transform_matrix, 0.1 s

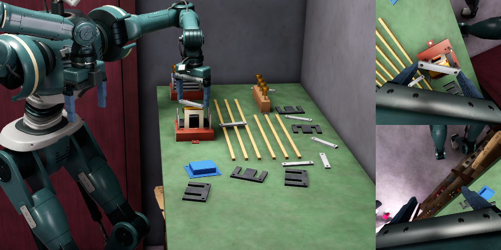R 291 -198 1051, 0 0 -100, 0 100 0, 110. L 323 290 926, 1 0 -100, -100 9 -1, 95. Base. Camera 1258 -1295 1623, -47 79 -39, 86 52 0
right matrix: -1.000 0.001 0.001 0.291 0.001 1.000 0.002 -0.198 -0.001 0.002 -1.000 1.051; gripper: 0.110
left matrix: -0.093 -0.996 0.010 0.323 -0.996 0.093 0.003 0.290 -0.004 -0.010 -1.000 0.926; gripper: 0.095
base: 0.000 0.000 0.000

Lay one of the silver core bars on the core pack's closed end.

right matrix: -1.000 0.001 0.001 0.291 0.001 1.000 0.002 -0.198 -0.001 0.002 -1.000 1.052
left matrix: 0.295 -0.955 0.008 0.298 -0.955 -0.295 0.007 0.329 -0.004 -0.010 -1.000 0.926; gripper: 0.083
